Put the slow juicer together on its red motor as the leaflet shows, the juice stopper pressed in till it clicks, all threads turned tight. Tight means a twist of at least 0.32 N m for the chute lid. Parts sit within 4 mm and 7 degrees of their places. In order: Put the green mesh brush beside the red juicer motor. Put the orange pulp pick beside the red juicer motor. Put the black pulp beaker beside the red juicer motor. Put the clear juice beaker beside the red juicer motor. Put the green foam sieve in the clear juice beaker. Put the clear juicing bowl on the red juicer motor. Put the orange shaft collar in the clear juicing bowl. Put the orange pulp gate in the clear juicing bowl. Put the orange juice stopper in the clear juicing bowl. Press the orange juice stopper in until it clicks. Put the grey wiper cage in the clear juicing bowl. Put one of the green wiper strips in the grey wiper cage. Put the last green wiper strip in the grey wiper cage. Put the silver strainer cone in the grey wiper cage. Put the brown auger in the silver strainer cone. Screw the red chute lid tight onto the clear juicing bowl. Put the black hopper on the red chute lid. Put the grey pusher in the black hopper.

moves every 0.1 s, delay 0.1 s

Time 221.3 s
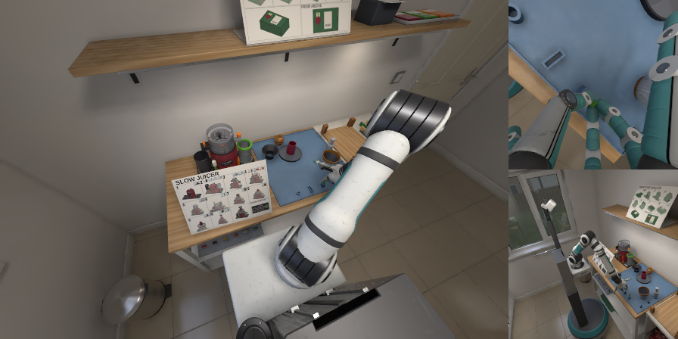C552 R597695385486591539594500533005t500490647i611464631m507508647r493509647l388464630e568553319 E480552

R500496499t500511494i493502506l506502505
R500487499t500510494i494502505l506502505
R498478500i494502504m495492495l506502505
R494474500i495502503l506502504
R487472503i497501502l505502504
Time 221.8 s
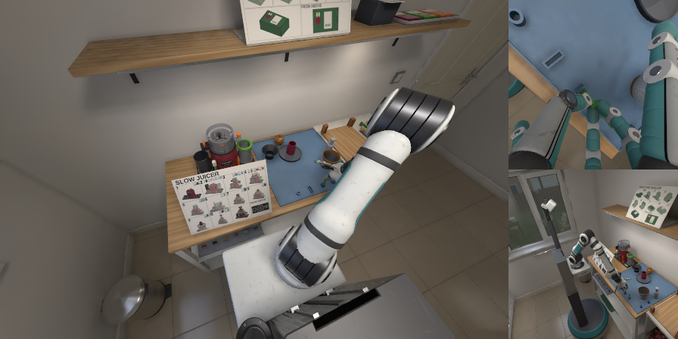C552 R597690386487591539594500533004t500491646i602467639m506508646r494509646l397467638e566550317 E480552

R474470507499499501500i495502503r506492495
R462469510499499502500i494502503l504501502
R456469512499499502500i496501502l500500499
R454470512i496501502
R454471512500499501500i496501502m495493495
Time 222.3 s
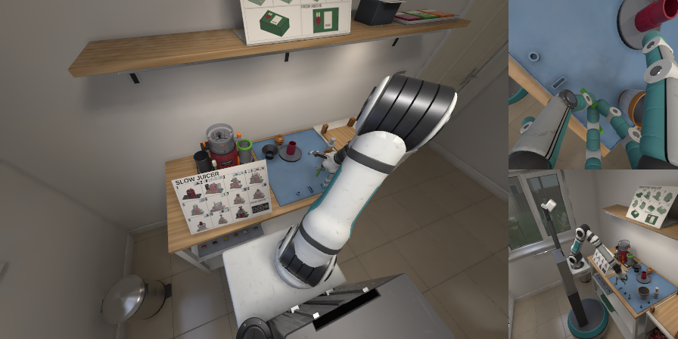C552 R582674390485591537594502534004t500491646i594470643m507508646r494509646l405469643e553542310 E480552

R453472512
R453472512
R453472512
R454472512500499501500i499501501r507492494
R454473512
